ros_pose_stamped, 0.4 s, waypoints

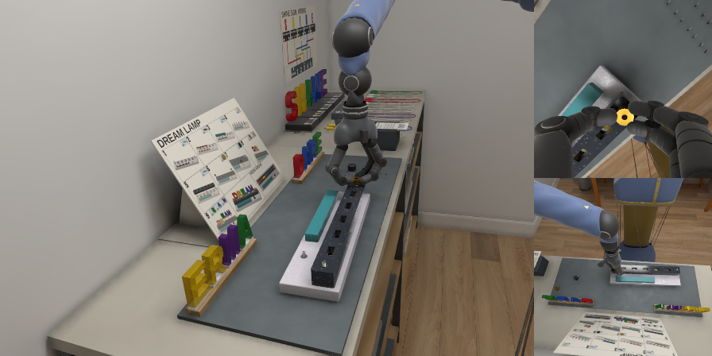R 567 -163 937, 0 1 -100, -76 -65 0, 13, tips 0 -19 159, 15 17 160, -15 16 160. Base. Camera 373 836 1392, 37 -84 -39, -92 -37 -9
pose: {position: {x: 0.5674, y: -0.1631, z: 0.9370}, orientation: {x: -0.908, y: 0.418, z: 0.002, w: 0.002}}
gripper: {position: 0.0133}
thumb: {thumb_x: 0.0000, thumb_y: -0.0195, thumb_z: 0.1586}
index: {index_x: 0.0152, index_y: 0.0166, index_z: 0.1602}
middle: {middle_x: -0.0152, middle_y: 0.0161, middle_z: 0.1601}
base: {forward: 0.0000, left: 0.0000, turn_left: 0.000}

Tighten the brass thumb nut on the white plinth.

pose: {position: {x: 0.5690, y: -0.1654, z: 0.9369}, orientation: {x: -0.674, y: 0.738, z: 0.001, w: 0.001}}
gripper: {position: 0.0000}
thumb: {thumb_x: 0.0000, thumb_y: -0.0117, thumb_z: 0.1540}
index: {index_x: 0.0152, index_y: 0.0109, index_z: 0.1579}
middle: {middle_x: -0.0152, middle_y: 0.0107, middle_z: 0.1577}
base: {forward: 0.0000, left: 0.0000, turn_left: 0.001}
